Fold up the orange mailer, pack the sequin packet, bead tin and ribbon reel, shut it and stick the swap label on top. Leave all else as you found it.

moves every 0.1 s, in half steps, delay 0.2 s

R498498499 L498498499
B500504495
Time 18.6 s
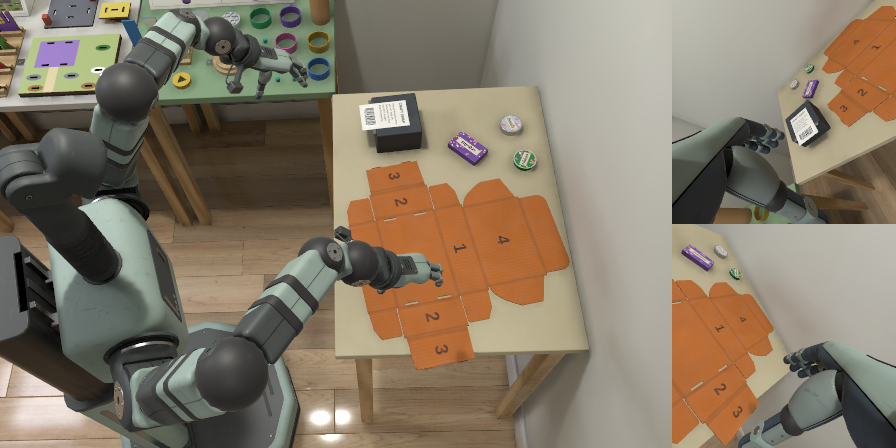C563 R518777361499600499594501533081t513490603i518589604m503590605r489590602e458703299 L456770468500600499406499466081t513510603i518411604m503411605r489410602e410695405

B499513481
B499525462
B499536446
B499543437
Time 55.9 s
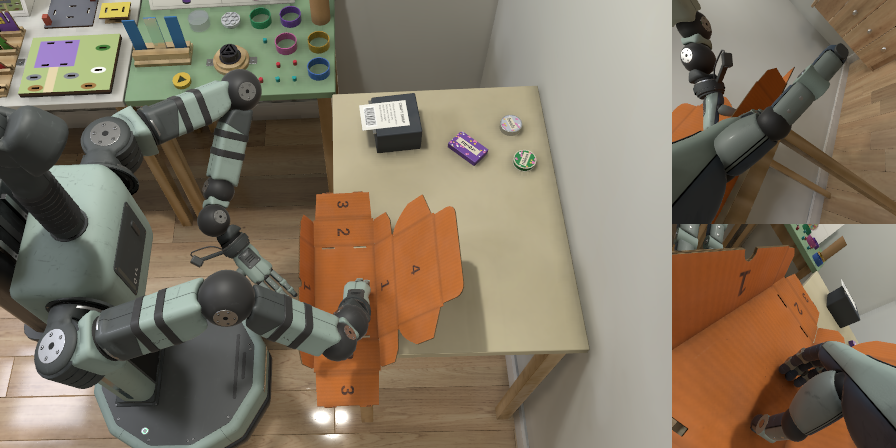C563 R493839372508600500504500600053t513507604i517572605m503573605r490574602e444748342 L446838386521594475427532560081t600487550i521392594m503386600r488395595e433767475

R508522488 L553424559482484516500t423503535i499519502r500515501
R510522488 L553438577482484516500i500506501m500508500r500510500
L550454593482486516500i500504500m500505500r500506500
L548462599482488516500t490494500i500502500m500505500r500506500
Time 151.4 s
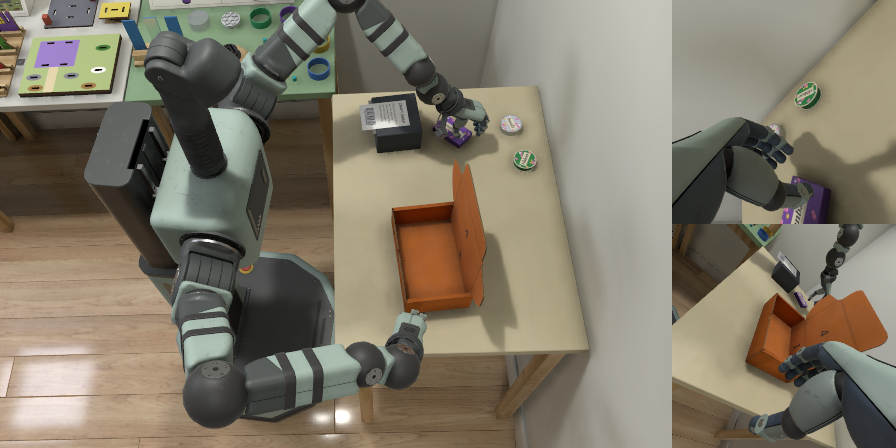C563 R516802341500600500529500596055t513506605i517573605m504574606r490574602e447728299 L560827477500600500401500487033t513483605i517438606m503438606r490437603e490728496

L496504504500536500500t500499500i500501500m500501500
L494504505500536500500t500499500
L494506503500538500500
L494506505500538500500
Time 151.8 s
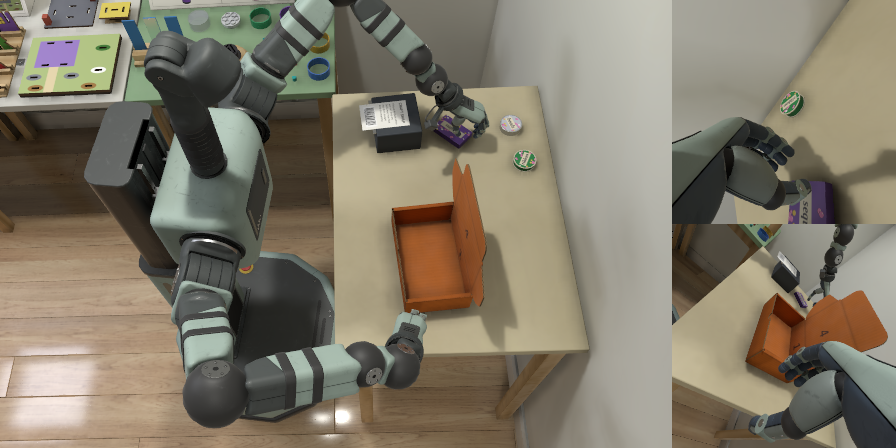C563 R516802341500600500529500596055t513506605i517573605m504574606r490574602e447728299 L560828478500600500401500513028t513482604i517441605m503441605r490440602e488730502

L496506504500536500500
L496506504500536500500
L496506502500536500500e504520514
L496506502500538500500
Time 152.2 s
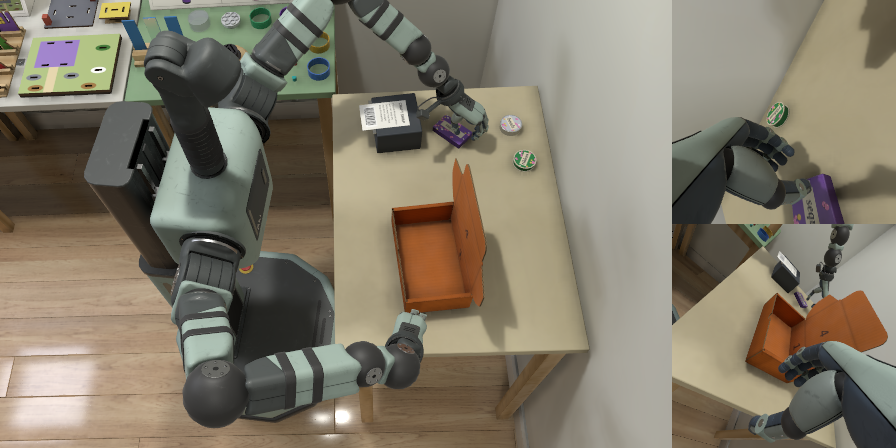C563 R516802341500600500529500596055t513506605i517573605m504574606r490574602e447728299 L559829479500600500408500539028t513481605i517440606m503440606r490440602e487733505

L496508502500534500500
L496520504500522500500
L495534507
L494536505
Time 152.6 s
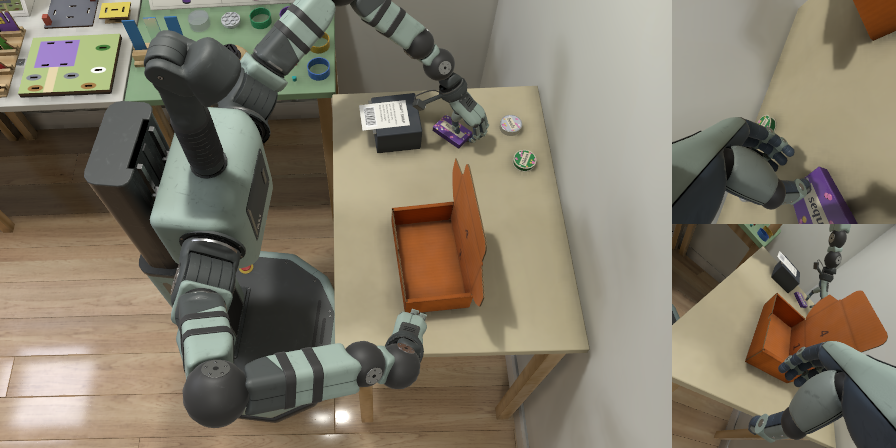C563 R516802342500600500529500596055t513506605i517573605m504574606r490574602e447728299 L559831479500600500421500561028t513481605i517440606m503440606r490440602e488737507

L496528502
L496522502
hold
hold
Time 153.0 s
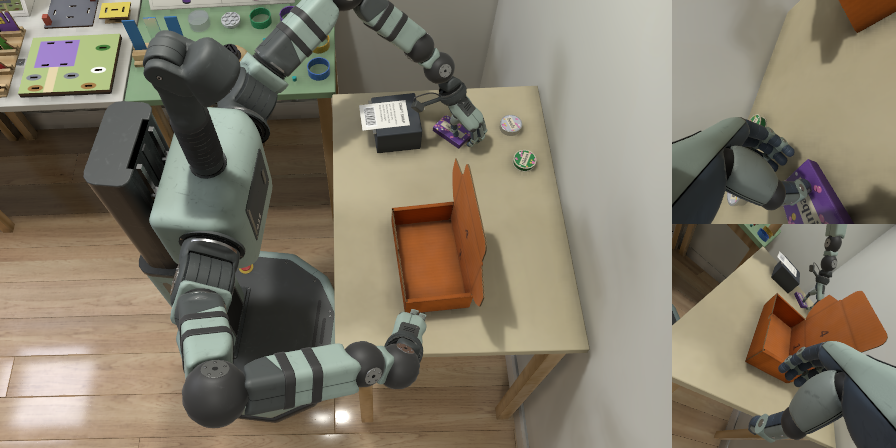C563 R516802341500600500529500596055t513506605i517573605m504574606r490574602e447728299 L559835480501600500422501562029t512482604i517440606m503440606r490440602e490740507

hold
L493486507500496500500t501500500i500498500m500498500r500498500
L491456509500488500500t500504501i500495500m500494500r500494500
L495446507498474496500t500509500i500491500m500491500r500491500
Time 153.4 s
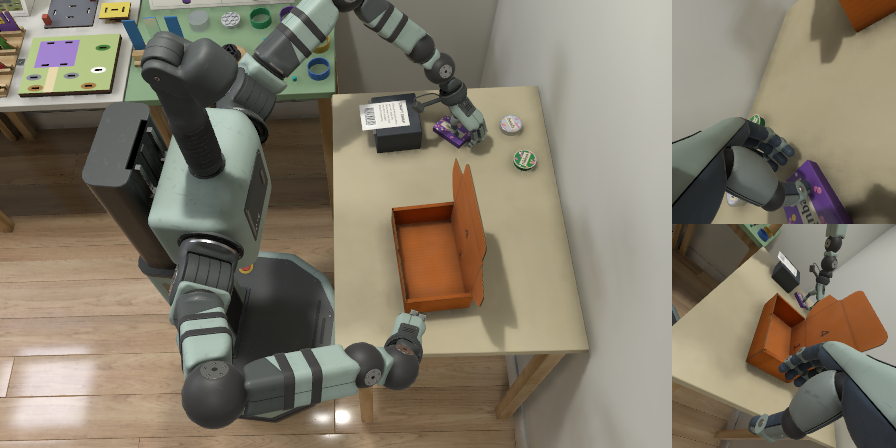C563 R516802341500600500529500596055t513506605i517573605m504574606r490574602e448728299 L559835480500600501422499562029t512482604i517440606m503440606r490440602e490739506

L491462505498458498500t500511500i500489500m500489500r500489500
L491478505500450498500t500512500i500489500m500489500r500489500
L494482505500448500500t500512500i500489500m500489500r500489500
L495486507500450500500t500512500i500489500m500489500r500489499
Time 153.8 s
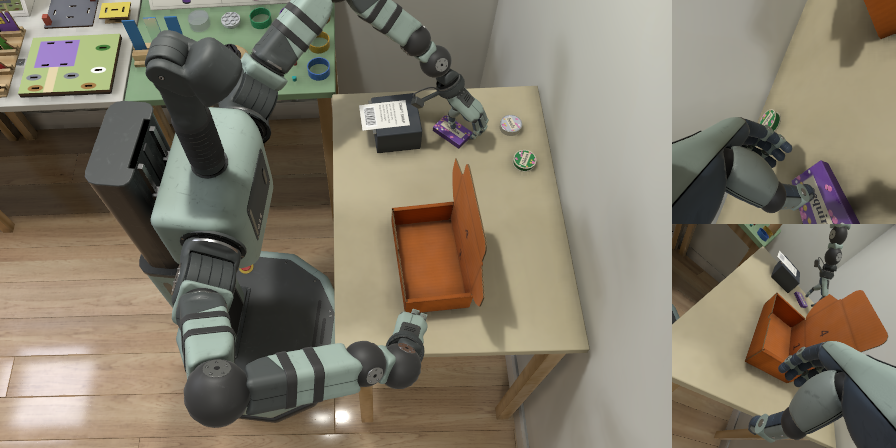C563 R516802342500600500529500596055t513506605i517573605m504574606r490574602e447728299 L558827481500600500410500544048t513490605i518430606m503430606r490430603e484732507

L493486507500450500500t500512499i500491500m500489499r500489499
L491490509500450500500t500511498i500492499m500489499r500489500e504486481
L491490509500450500500i500493498
L491494509500450500500r500496500
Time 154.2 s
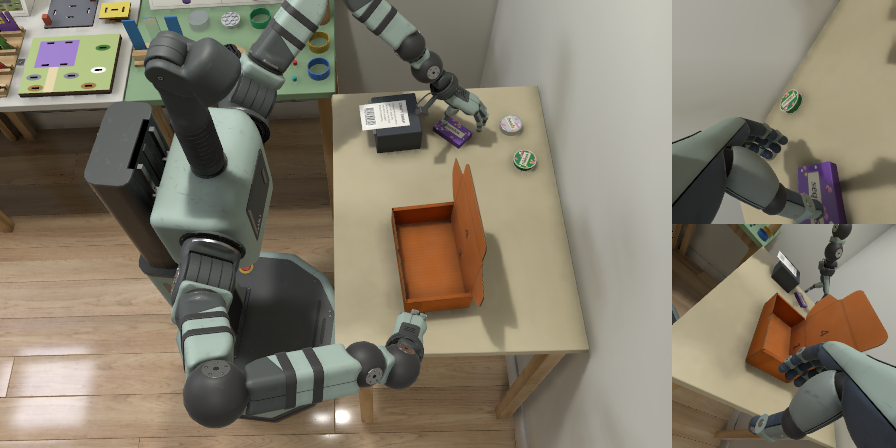C563 R517802341500600500529500596055t513506605i517573605m504574606r490574602e447728299 L557825483500600500400500509076t512505604i518417606m503417605r490416602e484728503

L491496509500450498500i500497499
L491500509500450500500
L491502509500448500500
L491504511500448500500
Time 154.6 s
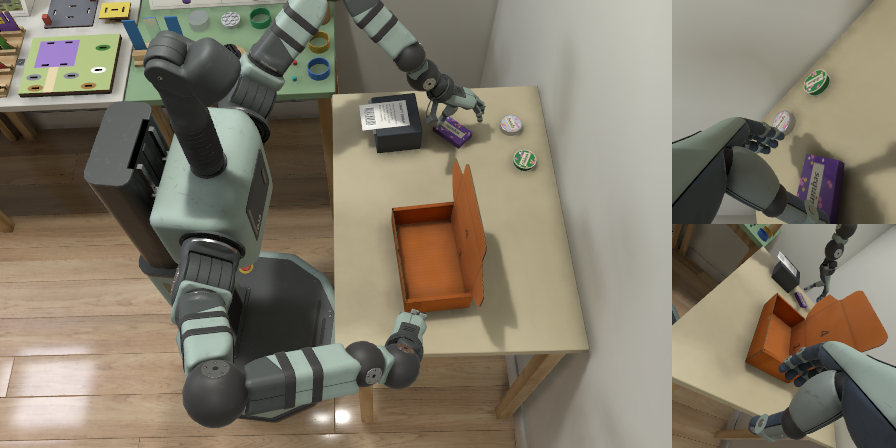C563 R516802341500600500529500596055t513506605i517573605m504574606r490574602e447728299 L555824485500600500404500473081t512510603i518411604m503411605r490410602e487725497

L489504511498450500500
L489506511498450500500
L489506511500452500500
L493504507500468498500
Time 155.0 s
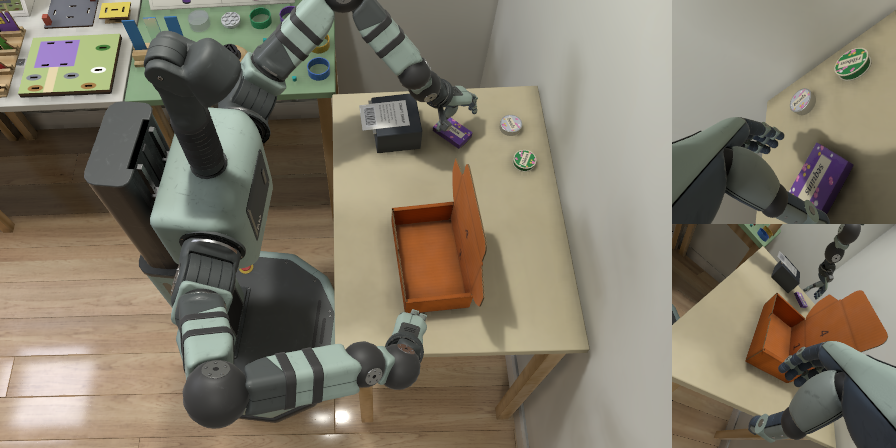C563 R516802341500600500529500596055t513506605i517573605m504574606r490574602e447728299 L553825487500600500423500437081t512510603i518411604m503411605r490410602e492725488

hold
hold
hold
hold
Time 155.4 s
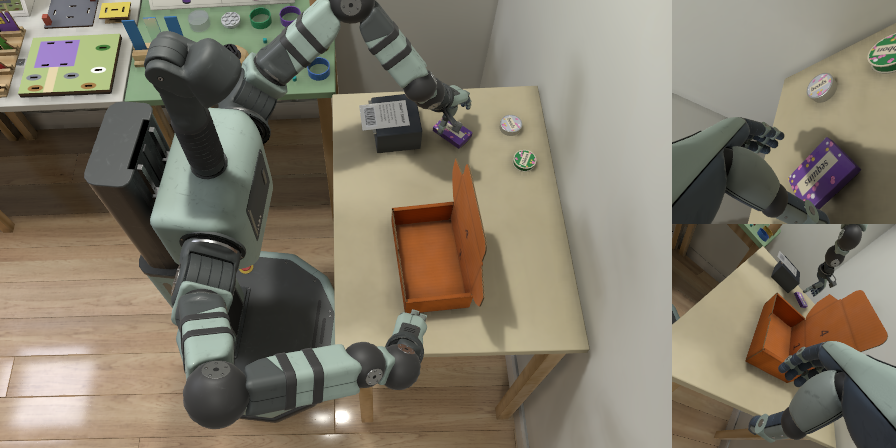C563 R517802341500600500529500596055t513506605i517573605m504574606r490574602e447728299 L553826488500600500433500426081t512510603i518411604m503411605r490410602e494726485

hold
hold
L502522500500498500500t500492501i500507501m500504500r500503500
L506544499t500488501i500511501m500507500r500506500
L506552497t500486501i500513501m500510500r500509500
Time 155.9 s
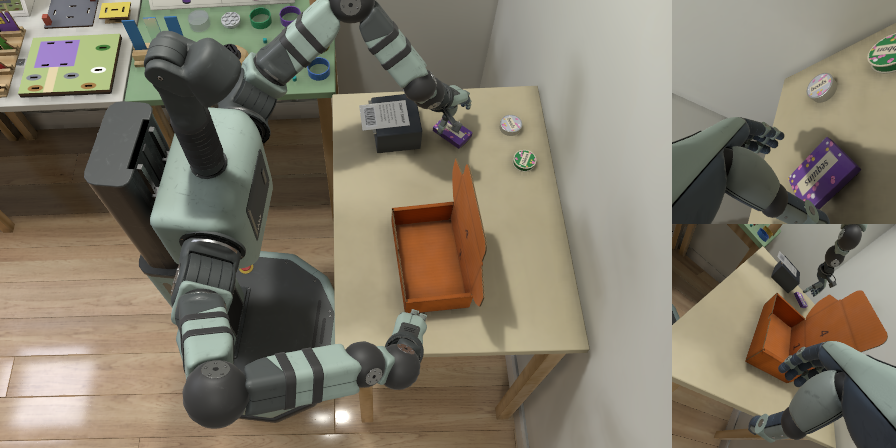C563 R516802341500600500529500596055t513506605i517573605m504574606r490574602e447728299 L553826488500600500432500426081t512510603i518411604m503411605r490410602e495727485

L502542500t500488500i500512500m500511500r500510500
L498532500500500500500t500488500i500511500m500511500r500511500
L498524500t500488500i500511500m500511500r500511500
L498512500t500488500i500511500m500511500r500511500
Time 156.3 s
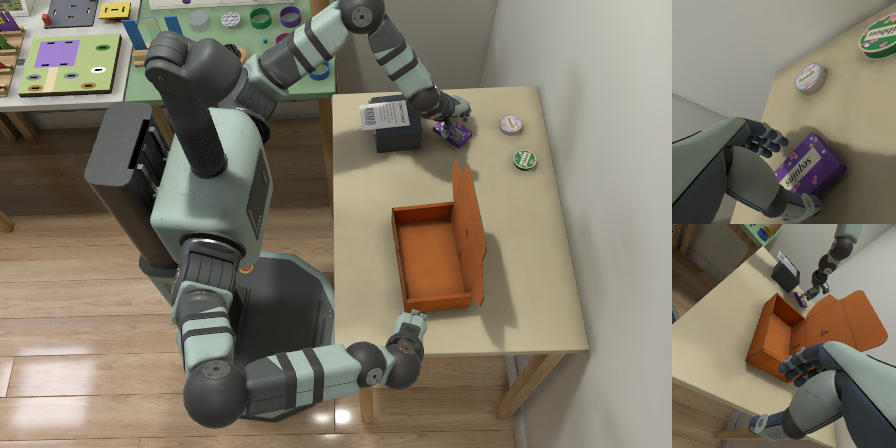C563 R517802341500600500529500596055t513506605i517573605m504574606r490574602e447728299 L554836488500600500433500426054t513493604i518428605m503424605r490423602e499733483

Lt500500501i500500501m500512500r500511500
Lt501497500i500502500m500499500r499500500
Lt501490500i500503500m500498500r500500499
Lt501484498i500506499m500498499r500500499
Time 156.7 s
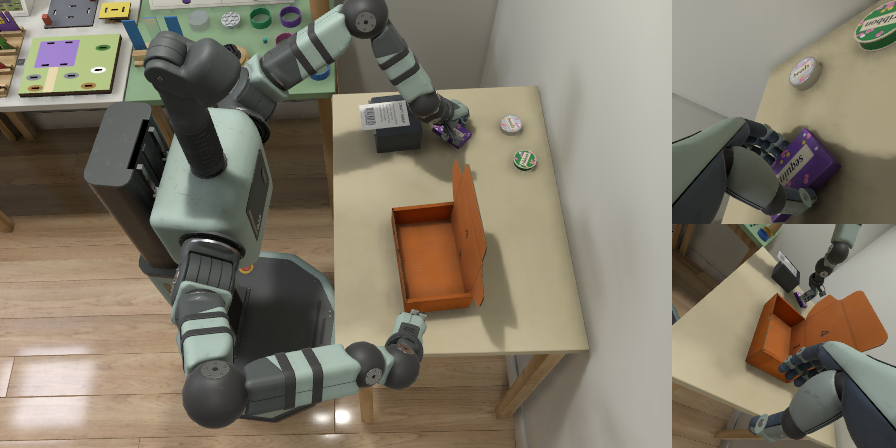C563 R516802341500600500529500596055t513506605i517573605m504574606r490574602e447728299 L554838488500600500433500426049t513493605i518431606m503432605r490432602e500734483

Lt500485498m500502499r501500500
hold
L498500502t500488499i500508500r500501500
Lt500489499
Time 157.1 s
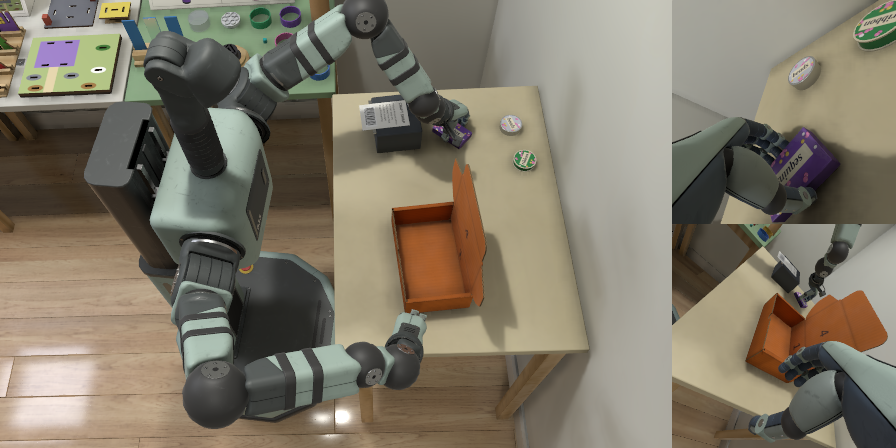C563 R516802341500600500529500596055t513506605i517573605m504574606r490574602e447728299 L554838488500600500433500426047t513490604i518430606m503430605r490430602e500734483

hold
L498498502
L498482502
L498460500
L498430500
L498410498
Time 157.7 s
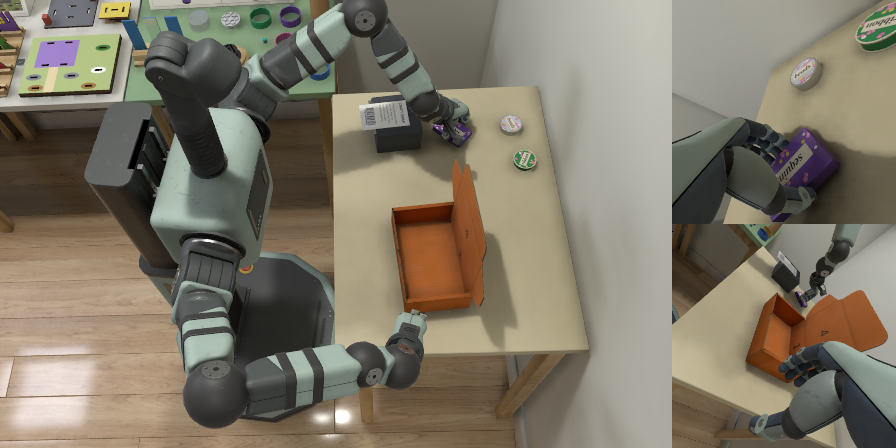C563 R517802341500600500529500596055t513506605i517573605m504574606r490574602e447728299 L554833488500600500433500426047t513490604i518430606m503430605r490430602e499732483

L499396490500502500500
L499398476500506500500e457450497
L501420456500524500500
L499448438500542500500
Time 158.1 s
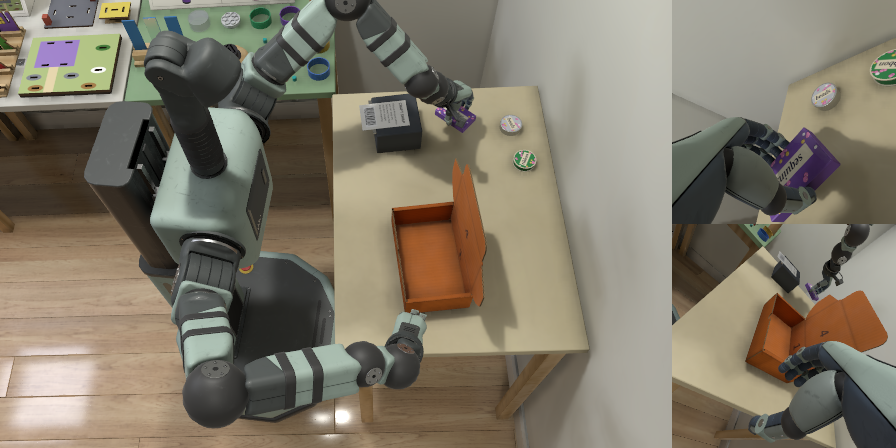C563 R516802341500600500529500596055t513506605i517573605m504574606r490574602e447728299 L554815486500600500432500427047t513490604i518430606m503430605r490430602e490721484

L488470431500554500500
L472484433500554500500
L452494447500554500500
L437500463500554500500
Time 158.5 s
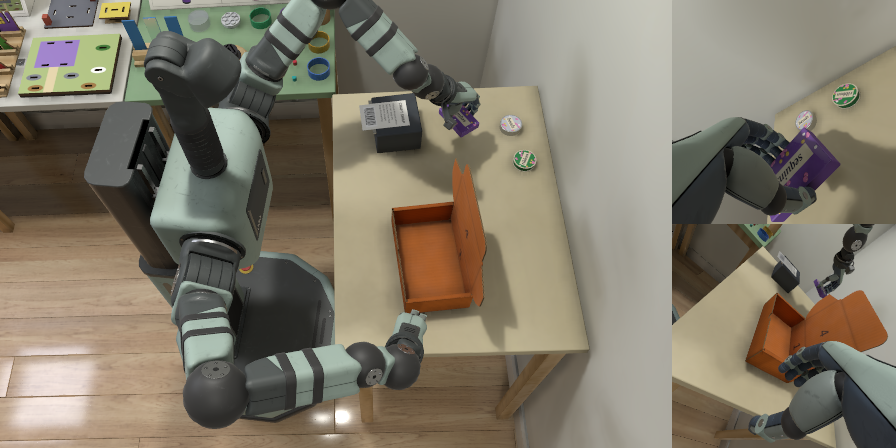C563 R517802341500600500529500596055t513506605i517573605m504574606r490574602e447728299 L552807472500600500411500454047t513490604i518430606m503430605r490430602e483715485

L427504474500554500500
L423508475500554500500t499488499
L429508464500554500500
L446508450500554502500e483516542
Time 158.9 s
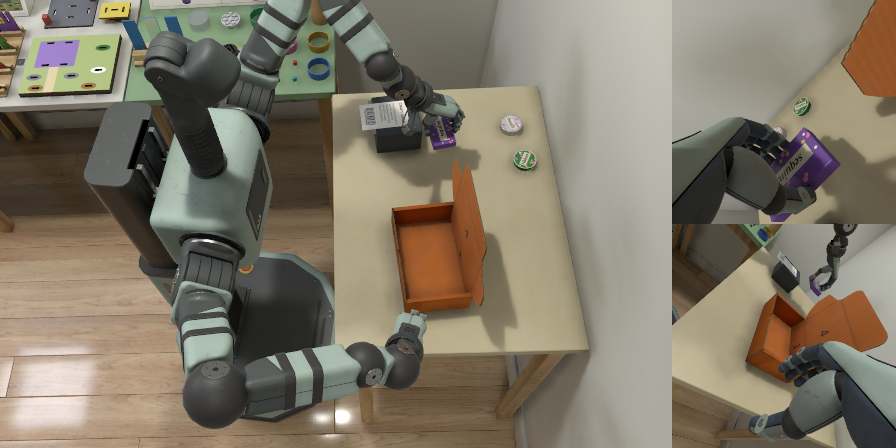C563 R516802341500600500529500596055t513506605i517573605m504574606r490574602e447728299 L538808465500600500400500492047t513490604i518430606m503430605r490430602e473713496

L466506433500554502500e504518522
L481506420500554502500
L490504413500554500500
L496502408500554500500
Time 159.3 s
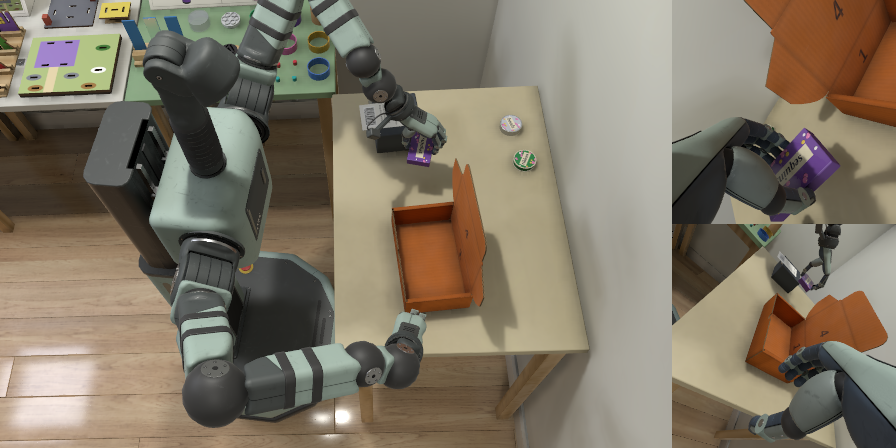C563 R516802341500600500529500596055t513506605i517573605m504574606r490574602e447728299 L530809452500600500405500530047t512490604i518431606m503430605r489429602e472716501

L498502408500554500500
L498502410500554500500
L500500409500554500500
L502498409498554500500
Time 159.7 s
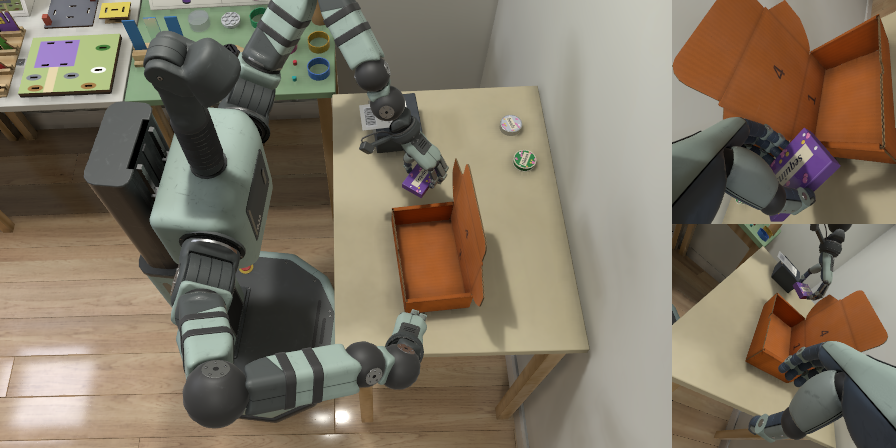C563 R516802341500600500529500596055t513506605i517573605m504574606r490574602e447728299 L530810433500600501423500564047t512490604i518431606m503430605r489429602e480718494

L502498409498554500500
L502500411500554500500
L501508417500554500500
L502520427498550500500
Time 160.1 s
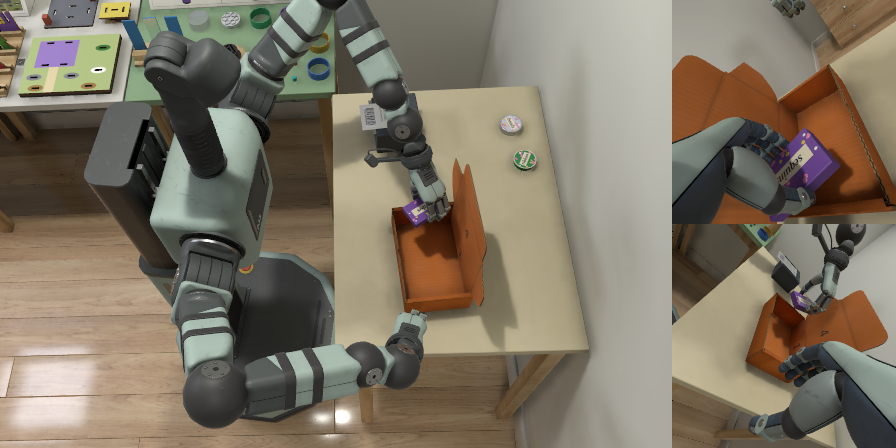C563 R516802341500600500529500596055t513506605i517573605m504574606r490574602e447728299 L531810414500600501454499589047t512490604i518431606m503430605r489429602e489720484

L506546443498536500500
L509572459500520500500t501488499i499507499m500502500e551558456
L508584479
L508580495498502498500
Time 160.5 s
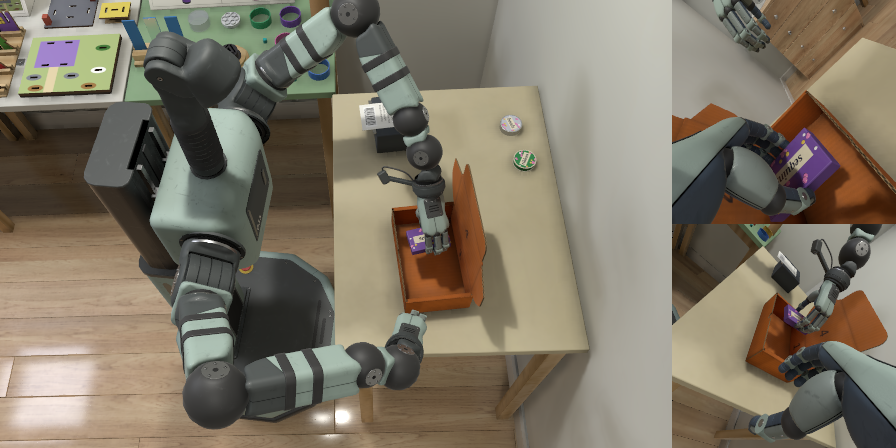C563 R516802341500600500529500596055t513506605i517573605m504574606r490574602e447728299 L532819401500600501479499598047t512490604i518431606m503430605r489429602e499728473

L506564503
L504550504
L502534502
L500524502
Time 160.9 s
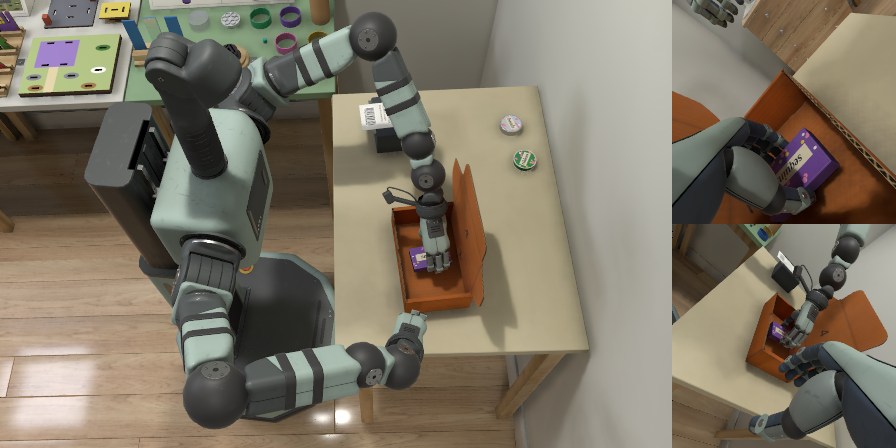C563 R516802341500600500529500596055t513506605i517573605m504574606r490574602e447728299 L534834400500600500480500598047t512490604i517430605m503429605r489429602e505738470

hold
L498502502
hold
L498500502
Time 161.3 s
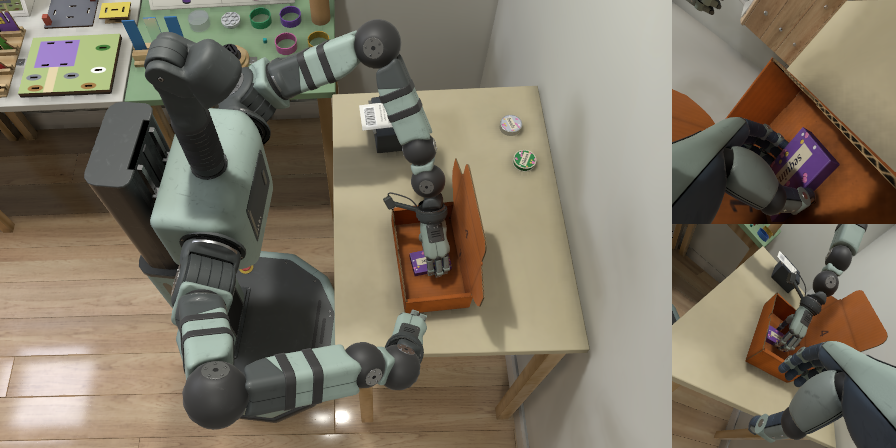C563 R516802341500600500529500596055t513506605i517573605m504574606r490574602e447728299 L534837400500600500480500598047t512490604i517430605m503429605r489429602e506740469

Lt501491499i500506500
Lt500497500i500502500m500501500r500501500
L498498502t500501500i500499500m500499500r500499500
hold
Lt500501500i500499500m500499500r500498500
Li500499500m500498500
Lt500503500i500497500m500497500r500497500
Lt500508500i500494500m500493500r500494500
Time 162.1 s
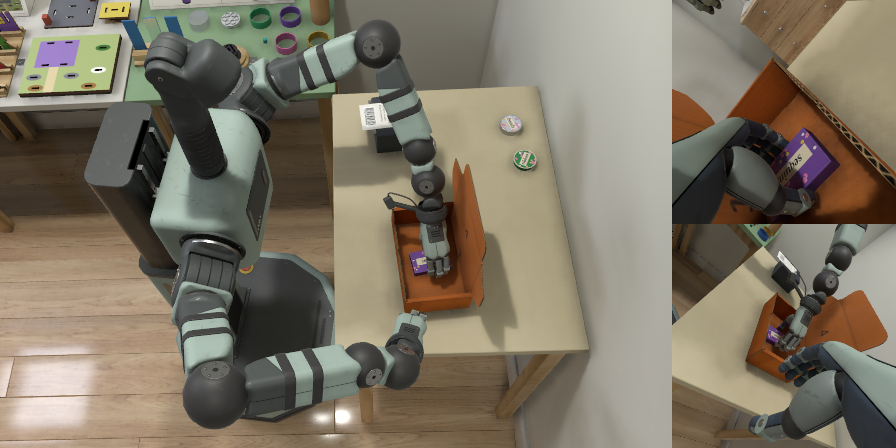C563 R516802341500600500529500596055t513506605i517573605m504574606r490574602e447728299 L534837400500600500480500598052t512492605i517428605m503427605r489428602e506740469

Lt500510500i500491500m500491500r500491500
Lt501511500i500489500m500489500r500490500
Lt501511499i500491500m501489500r500489500
Lt501509499i500493499r500493500
Li500496499r500494500
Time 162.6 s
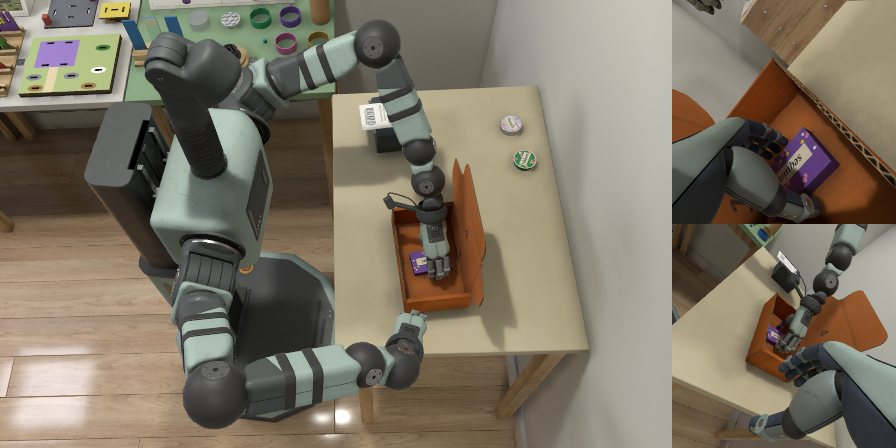C563 R516802341500600500529500596055t513506605i517573605m504574606r490574602e447728299 L534837400500600500480500598077t513505605i517415605m503415605r489416602e506740469

Lm500498500
hold
L498498502
hold
hold
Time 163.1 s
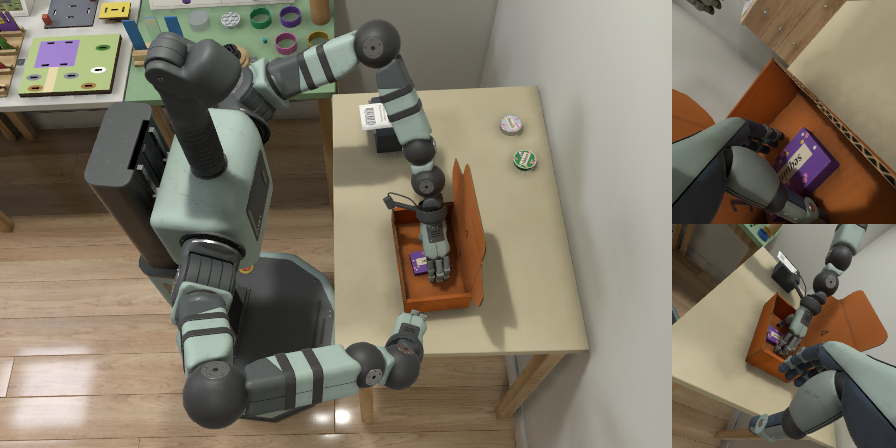C563 R516802341500600500529500596055t513506605i517573605m504574606r490574602e447728299 L534837400500600500480500598081t513510603i517411604m503410605r489410602e506740469

L498494502
L498478502
L498458502
L498432502
L498410504
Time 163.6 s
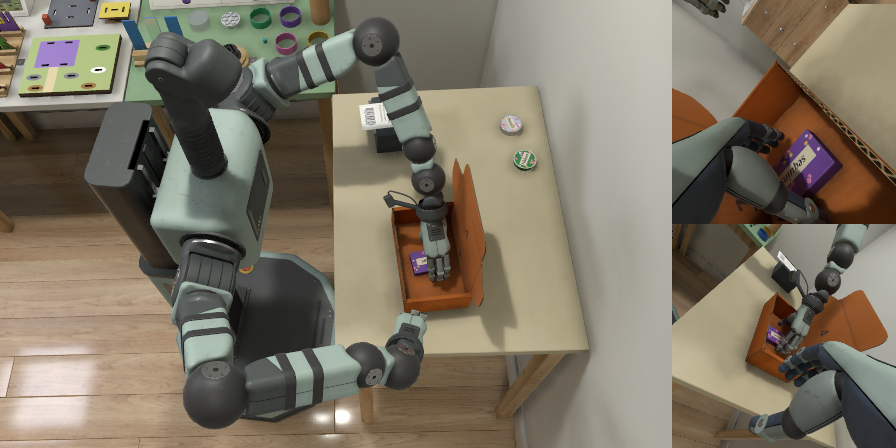C563 R517802341500600500529500596055t513506605i517573605m504574606r490574602e447728299 L534831400500600500480500598081t513510603i517411604m503410605r489410602e504737470

L494398515
L487404532500496500500
L481434563500480500500
L474464589500464500500e450470578
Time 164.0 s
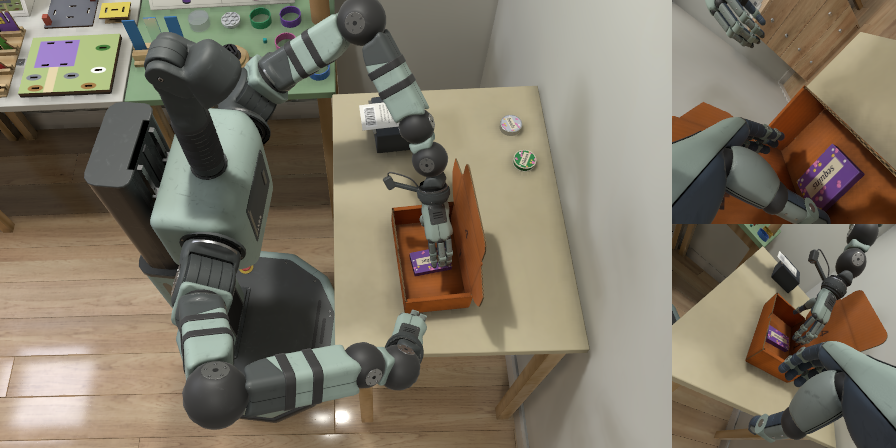C563 R516802341500600500529500596055t513506605i517573605m504574606r490574602e447728299 L533814403501600500479500598081t513510603i517411604m503410605r489410602e496725476

L470484608500458502500
L468490610500460500500
L468492612502460500500
L470492610502460500500
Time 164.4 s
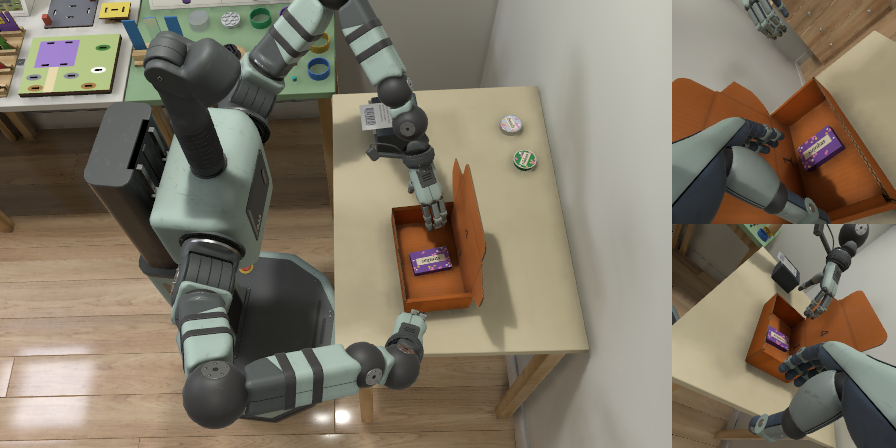C563 R516802341500600500529500596055t513506605i517573605m504574606r490574602e447728299 L526808426501600500451501587081t513510603i517411604m503410605r489410602e484720493

L476492611500462500500
L485494612500462500500
L499494613500460500500
L516494607502460502500e446532556
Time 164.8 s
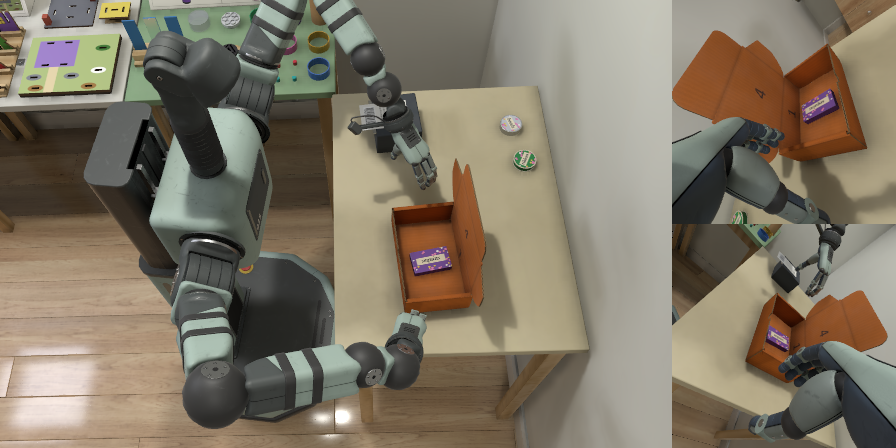C563 R516802341500600500529500596055t513506605i517573605m504574606r490574602e447728299 L522807446501600499431501572081t513510603i517411604m503410605r489410602e468721510

L549494591502456502500
L578496568500456500500
L599496543500456500500
L608498528502460500500
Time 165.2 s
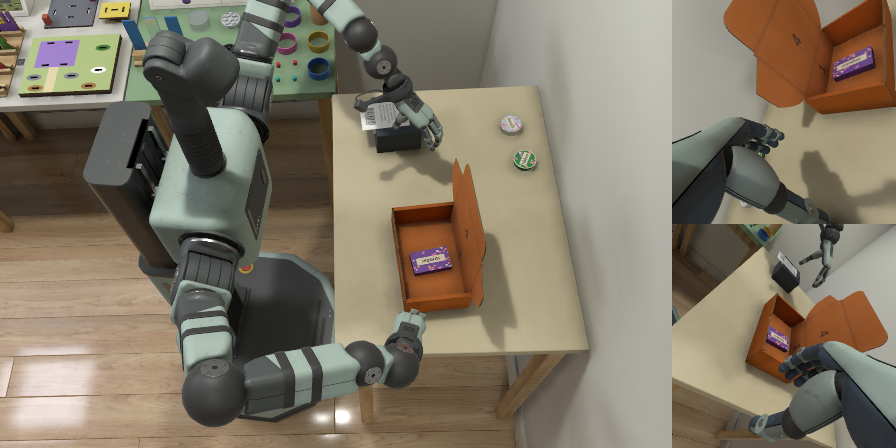C563 R516802342500600500529500596055t513506605i517573605m504574606r490574602e447728299 L531807464500600499412500548081t513510603i517411604m503410605r489410602e463725517

L610498526502460500500
L606500532500462498500
L603502543500462498500
L600504551500462498500
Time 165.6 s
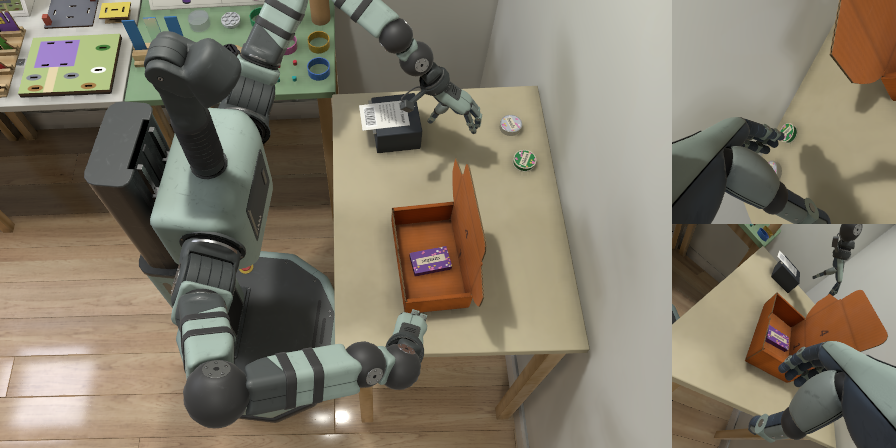C563 R517802341500600500529500596055t513506605i517573605m504574606r490574602e447728299 L554807471499600500402499521081t513510603i517411604m503410605r489410602e476723506

L597506555500460498500
L593508558500460498500
L591518558500458498500
L585532555500460498500
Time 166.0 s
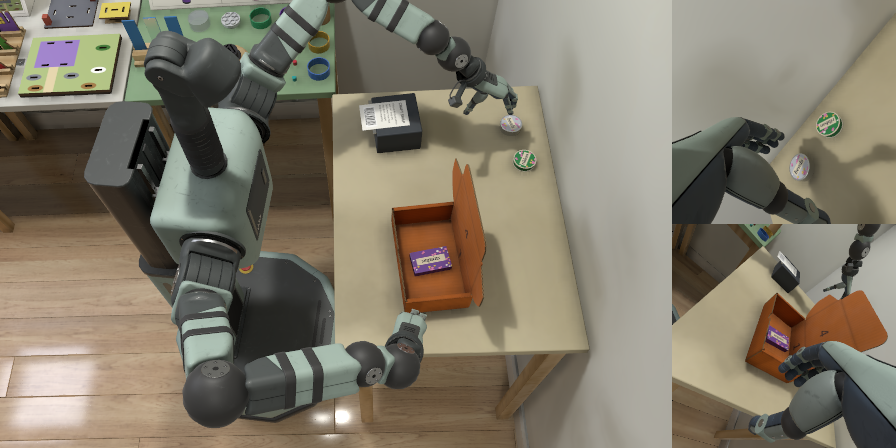C563 R517802341500600500529500596055t513506605i517573605m504574606r490574602e447728299 L575808482499600500400499493081t513510603i517411604m503410605r489410602e489728497

L561562541500474498500
L537582526
L514560515
L503522506
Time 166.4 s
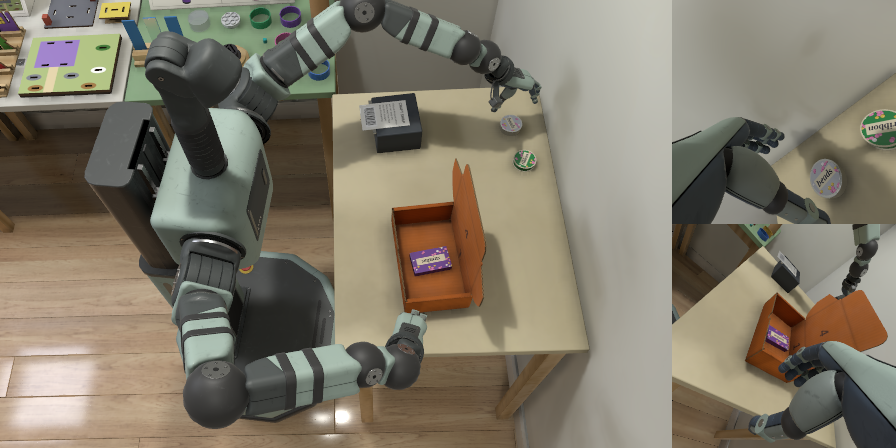C563 R517802341500600500529500596055t513506605i517573605m504574606r490574602e447728299 L589822491500600500404499474081t513510603i517411604m503410605r489410602e501741490

hold
hold
hold
hold
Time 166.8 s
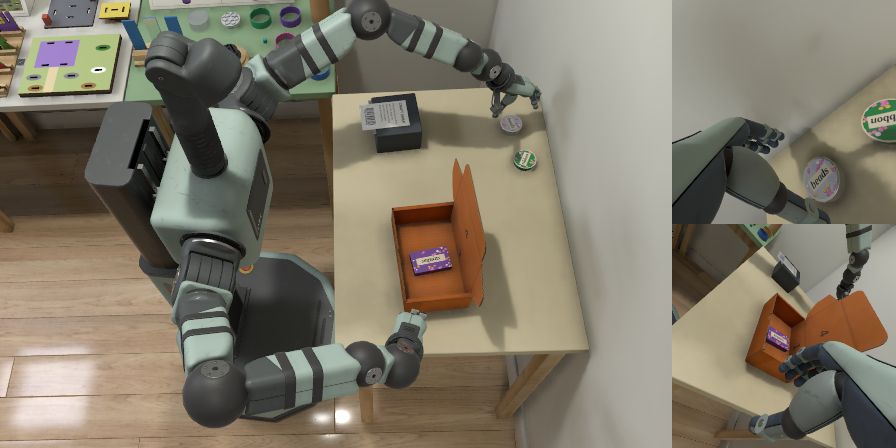C563 R516802341500600500529500596055t513506605i517573605m504574606r490574602e447728299 L589823492500600500404500474081t513510603i517411604m503410605r489410602e502743490

L498526500t499492501i500503501m500504500r500504500
L498552498t499489501i500507501m500507500r500507500
L498560498t500487501i500510501m500510500r500510500
L498552498500498500500t500488500i500510500m500511500r500510500
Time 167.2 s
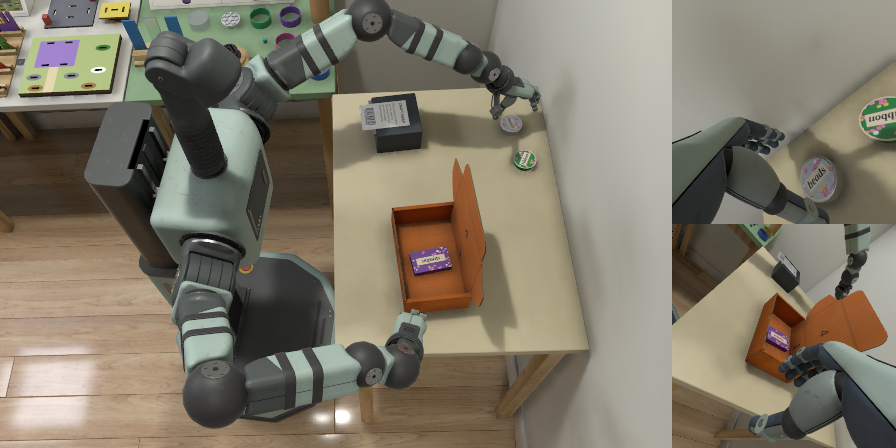C563 R516802341500600500529500596055t513506605i517573605m504574606r490574602e447728299 L589830491500600500403500474074t512502604i517417606m504415605r489415602e503746490

L498540498t500488500i500510500m500511500r500511500
L498528500t500488500i500510500m500511500r500511500
L496514500t500488500i500511500m500511500r500511500
Lt500498500i500510500r500511500
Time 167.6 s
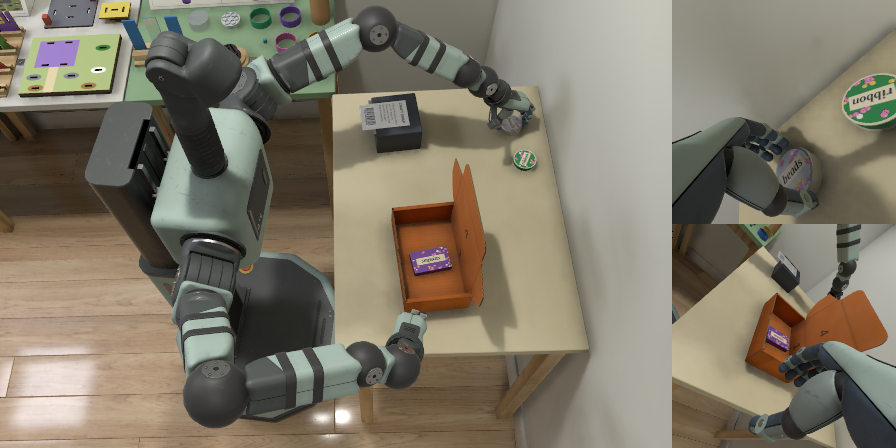C563 R516802341500600500529500596055t513506605i517573605m504574606r490574602e447728299 L590838491500600500404500473049t513490605i517429606m504428605r489428602e505751489

Lt500496500i500499500m500500499r500503500
Lt500490499i500500499m500500499
Lt501484498i500501500
Lt501486498i500504500m500502500
